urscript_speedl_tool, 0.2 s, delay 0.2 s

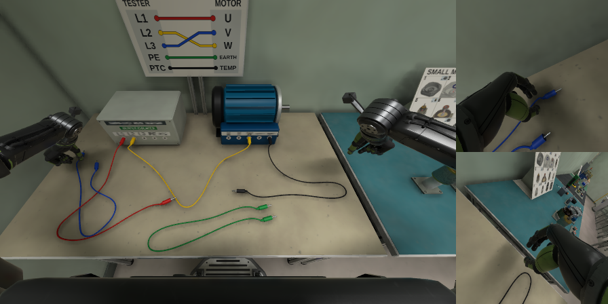R 438 441 356, -2 100 7, 95 0 30, 21, tips 15 29 124, 24 65 125, 7 65 125, -10 40 66, -22 39 60. L -623 545 393, -5 100 7, 98 3 20, 23, tips 15 -28 124, 23 -66 125, 6 -66 125, -10 -41 63, -22 -40 58. Base. Head 0 52. Camera 583, 0 79 62, 100 0 0

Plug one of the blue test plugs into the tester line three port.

speedl(in_tool([-0.002, 0.001, 0.000, 0.00, 0.00, 0.00]), a=5) # right
rq_move(199) # right
set_thumb([0.000, 0.000, 0.000]) # right
set_index([0.000, 0.000, 0.000]) # right
set_middle([0.000, 0.000, 0.000]) # right
set_ring([0.000, 0.000, 0.000]) # right
set_little([0.000, 0.000, 0.000]) # right
speedl(in_tool([-0.113, 0.134, -0.019, 0.06, -0.04, -0.51]), a=5) # left
rq_move(198) # left
set_thumb([0.000, 0.000, 0.000]) # left
set_index([0.000, 0.000, 0.000]) # left
set_middle([0.000, 0.000, 0.000]) # left
set_ring([0.000, 0.000, 0.007]) # left
set_little([0.004, 0.005, 0.004]) # left
set_base([0.000, 0.000, 0.00])
set_head([0.00, 0.00])
